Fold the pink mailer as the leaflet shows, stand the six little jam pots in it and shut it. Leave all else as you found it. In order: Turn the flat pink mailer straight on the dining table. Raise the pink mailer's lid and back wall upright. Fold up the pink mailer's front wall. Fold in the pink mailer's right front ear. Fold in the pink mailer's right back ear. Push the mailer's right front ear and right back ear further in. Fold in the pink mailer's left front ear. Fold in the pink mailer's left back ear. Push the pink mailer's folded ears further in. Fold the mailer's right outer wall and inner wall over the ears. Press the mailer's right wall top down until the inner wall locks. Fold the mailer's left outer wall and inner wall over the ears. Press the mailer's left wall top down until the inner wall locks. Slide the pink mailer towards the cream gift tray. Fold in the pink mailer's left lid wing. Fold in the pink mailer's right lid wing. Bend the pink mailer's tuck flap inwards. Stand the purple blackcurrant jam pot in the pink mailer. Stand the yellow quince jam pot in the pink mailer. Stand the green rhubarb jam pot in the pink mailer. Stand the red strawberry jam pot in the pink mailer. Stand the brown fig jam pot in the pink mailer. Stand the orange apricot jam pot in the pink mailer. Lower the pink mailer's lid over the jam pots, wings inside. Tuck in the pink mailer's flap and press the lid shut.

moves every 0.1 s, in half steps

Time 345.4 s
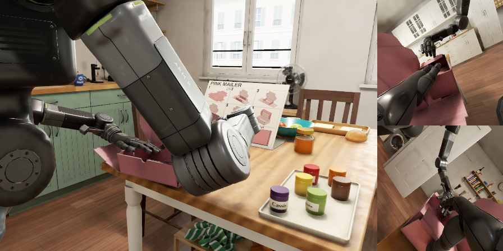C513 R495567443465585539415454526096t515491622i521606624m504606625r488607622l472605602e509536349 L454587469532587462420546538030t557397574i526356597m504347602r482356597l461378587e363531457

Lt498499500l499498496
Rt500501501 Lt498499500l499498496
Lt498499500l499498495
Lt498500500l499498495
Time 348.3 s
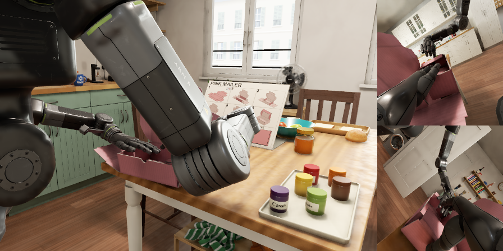C513 R496567443465585539415454526096t516491623i521606624m504606625r488607622l472605602e509536349 L454587469532587462420546538029t555396574i526357597m504347602r482356597l460378586e363531457

hold
Lt500500501
Ll500499500
hold
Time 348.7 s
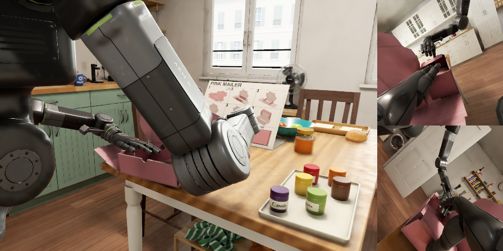C513 R496567443465585539415454526096t516491623i521606624m504606625r488607622l472605602e509536349 L454587469532587462420546538030t555396575i526357597m504347602r482356597l460377585e363531457

Lt501501500
Ll500500499
Lt501500500
Lt499500500l500500499
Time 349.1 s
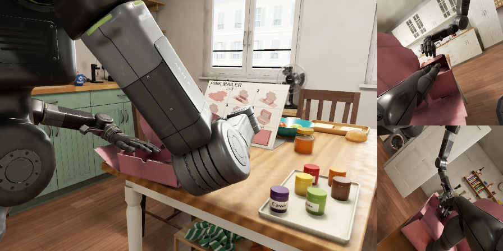C513 R496567443465585539415454526096t516491623i521606624m504606625r488607622l472605602e509536349 L454587469532587462420546538030t556397574i526357597m504347602r482356597l460377585e363531457

Lt499500500l500500501
Ll500500501
Lt499500500l500501501
Lt501500500l500501500
